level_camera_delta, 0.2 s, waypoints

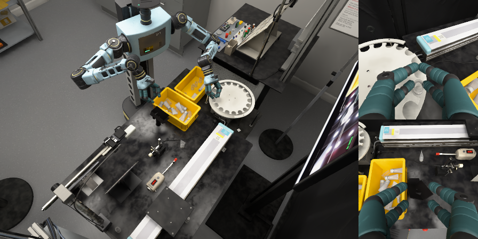R -83 1045 785, 45 82 -35, -61 0 -79, 36, tips 19 -26 131, 19 26 131, -19 26 131, -19 -26 131. L 288 1155 900, 36 58 -73, -90 0 -44, 0, tips 19 7 130, 19 -6 130, -19 -14 131, -19 15 131. Base. Camera 2110, 5 85 53, 100 -5 0

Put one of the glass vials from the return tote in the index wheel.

R500500500500500500501t500500500i500500500m500500500r500500500 L500516500t500499499i500503498m500506497r500494497
